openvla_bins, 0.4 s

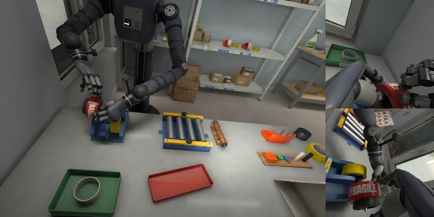R -322 -74 687, -18 94 27, 89 27 -35, 89, tips 15 -7 124, 21 96 127, 4 99 125, -13 101 122, -27 99 105. L -295 22 671, -96 22 19, 1 -62 78, 10, tips 14 -32 125, 21 -56 126, 4 -59 126, -12 -52 122, -28 -53 109. Base. Camera 628, 14 -77 -62

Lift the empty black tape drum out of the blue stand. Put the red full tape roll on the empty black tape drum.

130 140 132 147 49 96 238 128 128 128 128 128 128 128 128 128 128 128 128 128 128 128 128 130 129 128 129 123 0 128 128 128 128 128 128 128 128 128 128 127 129 128 128 128 128 128 128
